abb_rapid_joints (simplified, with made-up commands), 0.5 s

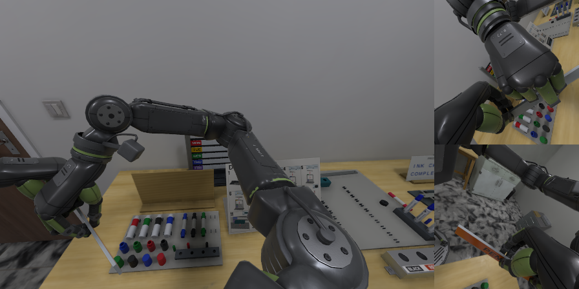R joints 96 43 -71 111 113 -73 -18, 384 -62 381, 2 2 -100, 1 100 2, 0, tips 15 40 125, 25 55 125, 6 55 126, -10 40 60, -21 40 54. L joints 94 17 -72 78 111 -74 -27, 477 -60 383, -4 -8 -100, 0 100 -8, 0, tips 15 -41 124, 24 -54 125, 7 -54 125, -10 -43 56, -22 -42 51. Torso joints 464. Base. Head -53 32. Camera 79 -73 675, 51 -68 -53, -80 -60 0
T_ROB_R: MoveAbsJ [95.8,43.0,-70.9,111.3,113.3,-73.2,-18.4], v10, fine, tool0;
T_ROB_R: g_MoveTo 0.0;
T_ROB_R: Set_thumb [14.9,39.9,124.8];
T_ROB_R: Set_index [24.6,54.6,125.2];
T_ROB_R: Set_middle [6.0,54.6,126.2];
T_ROB_R: Set_ring [-9.8,40.1,59.5];
T_ROB_R: Set_little [-21.1,39.9,53.8];
T_ROB_L: MoveAbsJ [94.3,16.9,-71.9,78.0,110.7,-73.5,-26.9], v10, fine, tool0;
T_ROB_L: g_MoveTo 0.0;
T_ROB_L: Set_thumb [15.3,-41.2,123.8];
T_ROB_L: Set_index [23.7,-54.0,125.2];
T_ROB_L: Set_middle [6.5,-54.2,124.7];
T_ROB_L: Set_ring [-9.9,-43.0,56.0];
T_ROB_L: Set_little [-22.0,-42.1,50.8];
Set_torso [463.9];
Set_base [0.0,0.0,0.0];
Set_head [-52.9,31.7];

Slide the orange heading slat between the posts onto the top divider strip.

T_ROB_R: Set_thumb [23.8,92.1,86.7];
T_ROB_R: Set_index [17.8,28.3,110.1];
T_ROB_R: Set_middle [3.7,26.4,107.1];
T_ROB_R: Set_ring [-9.8,41.5,57.0];
T_ROB_R: Set_little [-20.9,41.0,52.2];
T_ROB_L: MoveAbsJ [94.3,16.9,-71.9,78.0,110.7,-73.6,-26.9], v10, fine, tool0;
T_ROB_L: g_MoveTo 8.3;
T_ROB_L: Set_thumb [15.4,-34.2,123.4];
T_ROB_L: Set_index [24.1,-60.3,125.0];
T_ROB_L: Set_middle [6.0,-59.7,124.6];
T_ROB_L: Set_ring [-9.9,-42.6,57.0];
T_ROB_L: Set_little [-21.6,-42.2,50.7];
Set_base [0.1,0.0,0.0];
